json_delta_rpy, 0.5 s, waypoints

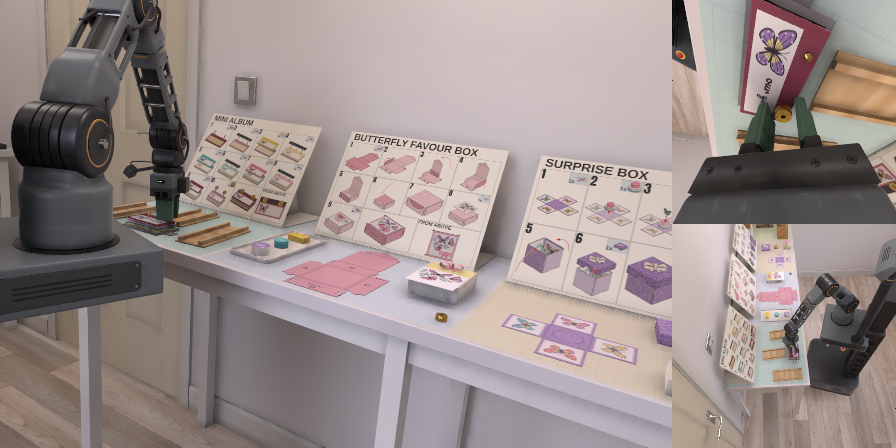R 363 283 40, 0 -1 -100, 69 72 0, 28. Camera -195 -920 356, 66 71 -23, 74 -66 9

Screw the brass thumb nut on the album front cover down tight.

{"arm": {"position": {"x": -0.3, "y": 0.5, "z": 0.0}, "rotation": {"roll": -0.2, "pitch": 0.9, "yaw": 64.3}}}
